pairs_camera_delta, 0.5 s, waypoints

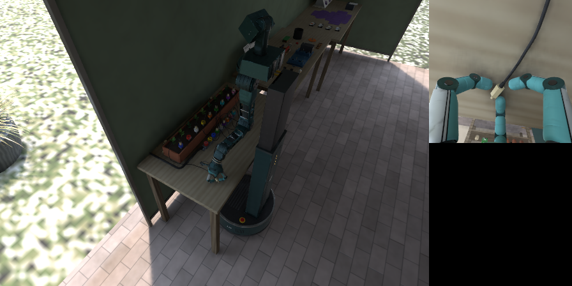R 14 236 1603, 7 74 67, 79 -45 42, 33, tips 0 -25 137, 21 12 136, -21 12 136. Base. Camera 2154, -1 -68 -73

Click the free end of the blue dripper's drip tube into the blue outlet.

position x=+0 y=+1 z=+1 grip=-9 thumb thumb_x=+0 thumb_y=+5 thumb_z=+0 index index_x=-4 index_y=-2 index_z=+0 middle middle_x=+4 middle_y=-2 middle_z=+0 | base forward=+0 left=+0 turn_left=+0.0
